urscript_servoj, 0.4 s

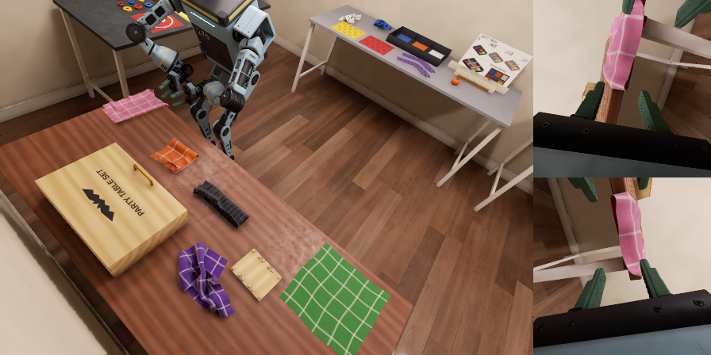R joints 90 14 -140 116 -33 -109 36, 392 -61 -18, 96 21 -16, 16 2 99, 52. L joints 78 24 -122 116 -45 -97 21, 401 48 -5, 96 -21 -16, -16 0 -99, 52. Torso joints 404. Base. Camera 1186 1112 1005, -58 -29 -76, -63 75 19
servoj([1.5651, 0.2410, -2.4374, 2.0197, -0.5810, -1.9028, 0.6287]) # right
rq_move(134) # right
servoj([1.3539, 0.4114, -2.1214, 2.0300, -0.7793, -1.7010, 0.3636]) # left
rq_move(134) # left
set_torso([0.404])
set_base([0.000, 0.000, 0.0000])

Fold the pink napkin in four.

servoj([1.4971, 0.2479, -2.4092, 1.9272, -0.6909, -1.8988, 0.5948]) # right
servoj([1.2665, 0.4067, -2.0902, 1.9199, -0.9181, -1.6662, 0.3749]) # left
set_base([0.000, 0.000, -0.0001])
